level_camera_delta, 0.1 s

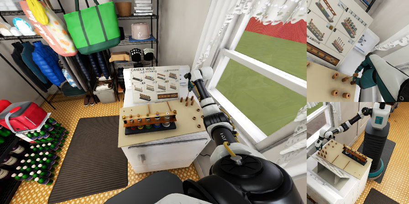R 287 499 664, 0 100 0, -2 0 100, 2, tips 15 33 124, 17 57 126, 6 43 70, -10 40 63, -21 39 56. Base. Head -26 43. Camera 1556, -1 69 72, 100 1 0

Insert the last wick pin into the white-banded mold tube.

R500461500500500500498t501513496i501487496m500500497r500500498l500500498 B500500500
